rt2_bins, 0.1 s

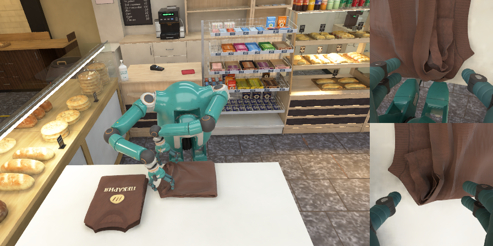R 480 -191 893, 1 25 -97, 18 95 24, 85, tips 0 -52 146, 12 51 147, -12 50 146. L 274 -150 893, 7 22 -97, -16 -96 -23, 85, tips 0 52 146, 12 -50 147, -12 -51 147. Base. Camera 1441 -141 1910, -84 8 -54, 13 99 -5

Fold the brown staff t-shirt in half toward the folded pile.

0 128 128 122 128 128 128 82 128 128 128 128 128 128 128 128 128 127 129 123 128 128 128 82 128 128 128 128 128 128 128 128 128 128 128 128
